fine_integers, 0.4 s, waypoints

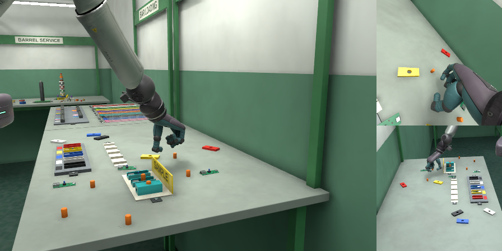R 530 298 44, -3 7 -100, 62 79 4, 24, tips 17 20 106, 16 73 108, 7 44 74, -10 40 66, -21 39 60. Base. Camera 644 -627 302, -5 98 -19, 100 5 -1
52968,29846,4414,-10062,-29240,-850,2358,1658,1998,10636,1644,7350,10762,654,4364,7393,-997,4015,6572,-2135,3886,5950,0,0,0

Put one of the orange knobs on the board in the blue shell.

59977,20193,3474,-8244,-30404,-706,2340,1652,2008,10630,1665,7421,10801,656,4371,7380,-1002,4023,6564,-2103,3893,5910,-2,14,0
